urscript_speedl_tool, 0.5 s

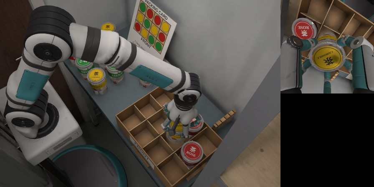R 127 904 420, 0 100 1, -18 -1 98, 82, tips 0 -48 147, 47 -15 147, 29 40 147, -29 40 147, -46 -15 146. Base. Camera 1155, -2 85 52, 100 2 0

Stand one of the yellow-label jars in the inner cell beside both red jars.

speedl(in_tool([0.001, -0.001, 0.136, 0.00, -0.01, 0.00]), a=5)
rq_move(146)
set_thumb([0.000, 0.000, 0.000])
set_index([0.000, 0.000, 0.000])
set_middle([0.000, 0.000, 0.000])
set_ring([0.000, 0.000, 0.000])
set_little([0.000, 0.000, 0.000])
set_base([0.000, 0.000, 0.000])
